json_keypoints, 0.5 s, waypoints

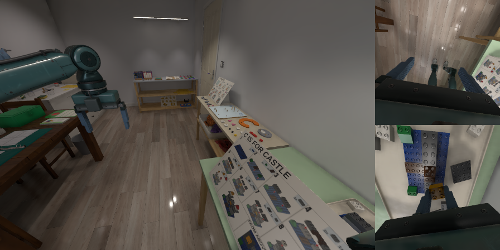R 114 -657 101, 0 -1 -100, 25 -97 1, 30. L 533 184 345, 0 0 -100, 0 -100 0, 110. Base. Camera 118 -17 570, 85 -16 -51, -19 -98 0
{"right": {"points": [114.1, -655.7, 220.8, 108.0, -632.9, 100.5, 120.5, -681.8, 101.1]}, "left": {"points": [533.1, 183.8, 465.1, 533.1, 118.8, 345.1, 533.0, 248.8, 345.1]}, "base": [0.0, 0.0, 0.000]}

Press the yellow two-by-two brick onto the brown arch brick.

{"right": {"points": [141.5, -635.1, 207.1, 141.7, -625.9, 87.0, 140.9, -646.1, 87.1]}, "left": {"points": [533.2, 183.7, 465.0, 533.2, 118.7, 345.0, 533.1, 248.7, 345.0]}, "base": [-0.1, 0.0, 0.000]}
